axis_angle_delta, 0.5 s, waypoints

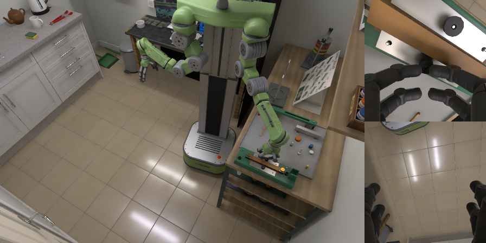R 22 -514 143, 0 0 -100, 95 -31 0, 126, tips 18 -74 147, 18 74 147, -18 74 147, -18 -74 147. L 416 427 73, -11 -4 -99, 33 -95 0, 9, tips 19 12 131, 18 -12 130, -18 -12 130, -18 12 130. Base. Camera 1246 241 1341, -57 -24 -79, -34 94 -4

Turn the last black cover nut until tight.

right position: -0.1 -0.1 -0.1; rotation: 0.61 -0.50 0.61 0.2; ring: 0.0 0.0 0.0
left position: 0.5 -0.9 -0.1; rotation: -0.01 0.01 1.00 31.6; gripper: 0.9; thumb: 0.0 0.0 0.0; index: 0.0 0.0 0.0; middle: 0.0 0.0 0.0; ring: 0.0 0.0 0.0
base: 0.0 0.0 0.0
